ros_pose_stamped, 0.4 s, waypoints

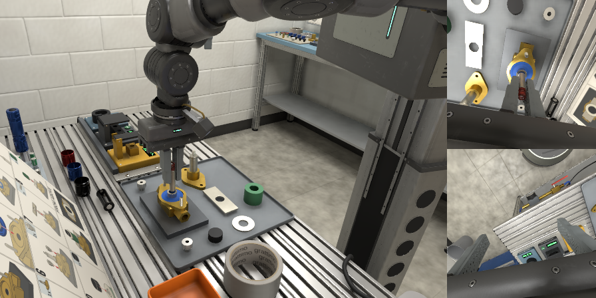R 412 -330 1129, 0 0 -100, 0 100 0, 110. L 572 94 957, 0 0 -100, 96 29 0, 11. Base. Camera 656 652 1325, -28 -83 -48, -96 29 6
right_pose: {position: {x: 0.4124, y: -0.3299, z: 1.1292}, orientation: {x: 0.000, y: -1.000, z: 0.000, w: 0.000}}
right_gripper: {position: 0.1100}
left_pose: {position: {x: 0.5716, y: 0.0941, z: 0.9575}, orientation: {x: 0.595, y: 0.804, z: 0.001, w: 0.001}}
left_gripper: {position: 0.0106}
base: {forward: 0.0000, left: 0.0000, turn_left: 0.000}

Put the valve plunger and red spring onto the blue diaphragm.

right_pose: {position: {x: 0.4121, y: -0.3302, z: 1.1291}, orientation: {x: 0.000, y: -1.000, z: 0.000, w: 0.000}}
left_pose: {position: {x: 0.5718, y: 0.0940, z: 0.9554}, orientation: {x: 0.595, y: 0.804, z: 0.000, w: 0.001}}
left_gripper: {position: 0.0001}
base: {forward: 0.0004, left: 0.0000, turn_left: -0.001}
